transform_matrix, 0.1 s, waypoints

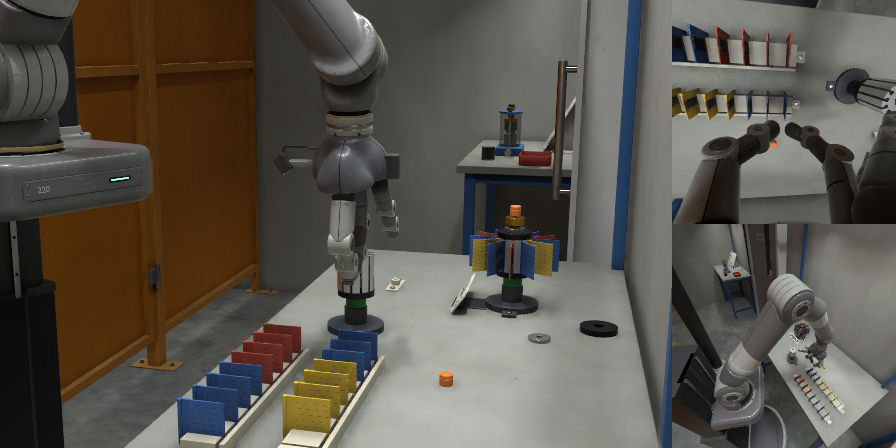R 495 214 1014, -3 8 -100, -39 92 9, 6, tips 0 -18 175, 30 124 157, 0 11 176, -30 123 158. Base. Camera 1180 -692 1296, -61 77 -20, 79 62 0
matrix: -0.920 -0.391 -0.033 0.495 -0.393 0.916 0.081 0.214 -0.001 0.088 -0.996 1.014; gripper: 0.006; thumb: 0.000 -0.018 0.175; index: 0.030 0.124 0.157; middle: 0.000 0.011 0.176; ring: -0.030 0.123 0.158
base: 0.000 0.000 0.000

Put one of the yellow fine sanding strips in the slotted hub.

matrix: -0.920 -0.391 -0.026 0.542 -0.392 0.917 0.077 0.149 -0.006 0.081 -0.997 0.962; gripper: 0.014; thumb: 0.000 -0.020 0.176; index: 0.030 0.125 0.157; middle: 0.000 0.018 0.178; ring: -0.030 0.125 0.157
